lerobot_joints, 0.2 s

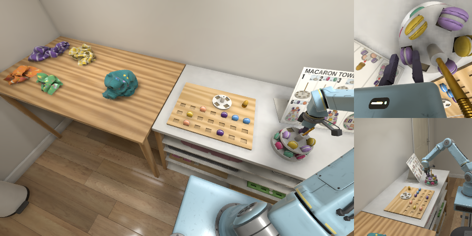R joints 42 49 32 97 -67 65 -60, 542 -233 97, -14 -22 -96, -86 51 1, 32. Torso joints 536. Base. Camera 8 209 712, 54 20 -82, 34 -94 0
{"j1.pos": 41.6, "j2.pos": 48.6, "j3.pos": 32.5, "j4.pos": 97.2, "j5.pos": -66.9, "j6.pos": 64.9, "j7.pos": -60.1, "grip.pos": 44, "t1.pos": 535.6, "forward.pos": 0.0, "left.pos": 0.0, "turn_left.pos": 0.0}

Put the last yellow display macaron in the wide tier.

{"j1.pos": 41.6, "j2.pos": 46.3, "j3.pos": 33.2, "j4.pos": 95.4, "j5.pos": -65.1, "j6.pos": 68.5, "j7.pos": -64.1, "grip.pos": 50, "t1.pos": 535.7, "forward.pos": 0.0, "left.pos": -0.2, "turn_left.pos": 0.0}
